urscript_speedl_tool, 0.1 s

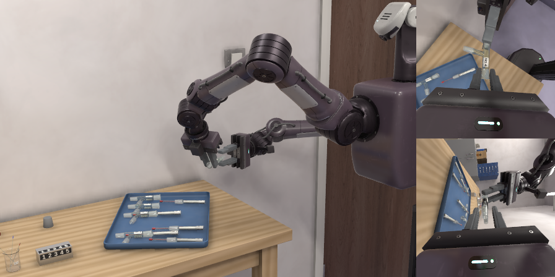R 34 484 1603, -64 0 -77, 0 -100 0, 30. L -5 479 1535, 27 85 45, 86 0 -51, 18. Camera 633, -1 25 97, 100 3 0

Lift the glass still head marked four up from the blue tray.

speedl(in_tool([0.011, 0.002, 0.060, 0.00, 0.00, 0.00]), a=5) # right
rq_move(186) # right
speedl(in_tool([0.050, 0.001, 0.025, 0.00, 0.00, 0.00]), a=5) # left
rq_move(255) # left
